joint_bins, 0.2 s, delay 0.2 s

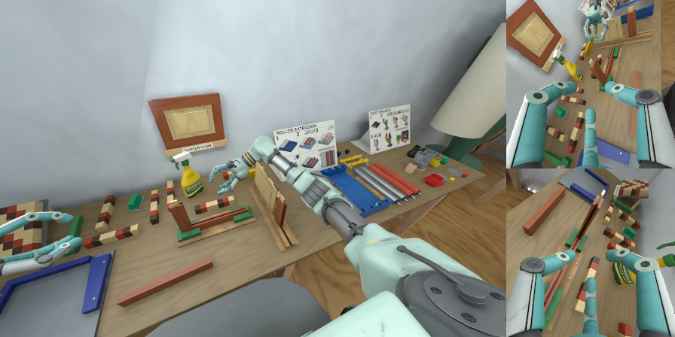R joints 57 23 -41 61 128 -97 50, 605 -70 211, -3 82 -58, 100 2 -1, 52, tips 0 -34 147, 30 17 146, -29 17 146. L joints 26 92 -33 124 -58 34 -149, 436 291 350, 51 -72 -47, -82 -57 0, 49, tips 0 33 147, 28 -16 147, -28 -17 147. Torso joints 505. Base. Head -21 40. Camera 106 -29 710, 71 -28 -64, -36 -93 0

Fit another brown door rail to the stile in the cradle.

133 140 130 116 144 110 124 93 128 128 128 128 128 128 128 128 128 128 128 128 128 128 128 128 90 128 128 128 128 128 128 128 128 128 128 128 128 128 128 128
